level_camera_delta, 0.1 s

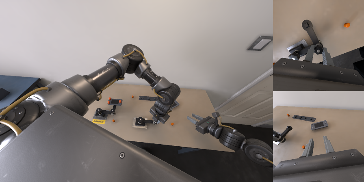R 370 589 245, -34 57 75, 91 -1 42, 34. L 137 612 233, 0 100 -1, 70 0 -71, 28. Head 25 52. Camera 701, 0 78 62, 100 0 0

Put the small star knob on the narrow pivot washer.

R500500500 L500501500499558499494
